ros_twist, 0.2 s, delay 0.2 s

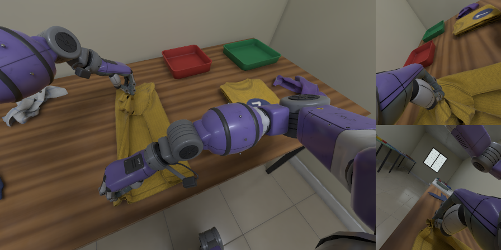R 319 100 39, 1 47 -88, 0 88 47, 0, tips 16 49 120, 23 56 126, 8 57 127, -13 49 122. L 646 15 79, -1 0 -100, -40 91 0, 0, tips 18 -53 119, 23 -57 126, 5 -48 123, -12 -48 122. Base. Head -23 53. Camera 178 -28 436, 55 -23 -80, -38 -92 0

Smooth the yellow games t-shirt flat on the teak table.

right_twist: {linear: {x: 0.000, y: -0.022, z: 0.000}, angular: {x: 0.12, y: -0.01, z: 0.00}}
right_gripper: {position: 0.000}
right_thumb: {thumb_x: 0.000, thumb_y: 0.000, thumb_z: 0.000}
right_index: {index_x: 0.000, index_y: 0.000, index_z: 0.000}
right_middle: {middle_x: 0.000, middle_y: 0.000, middle_z: 0.000}
right_ring: {ring_x: 0.000, ring_y: 0.000, ring_z: 0.000}
left_twist: {linear: {x: 0.002, y: -0.038, z: -0.058}, angular: {x: 0.00, y: 0.00, z: -0.04}}
left_gripper: {position: 0.000}
left_thumb: {thumb_x: 0.000, thumb_y: 0.000, thumb_z: 0.000}
left_index: {index_x: 0.000, index_y: 0.000, index_z: 0.000}
left_middle: {middle_x: 0.000, middle_y: 0.000, middle_z: 0.000}
left_ring: {ring_x: 0.000, ring_y: 0.000, ring_z: 0.000}
cmd_vel: {linear: {x: 0.000, y: 0.000}, angular: {z: 0.00}}
head: {pan: 0.00, tilt: 0.00}
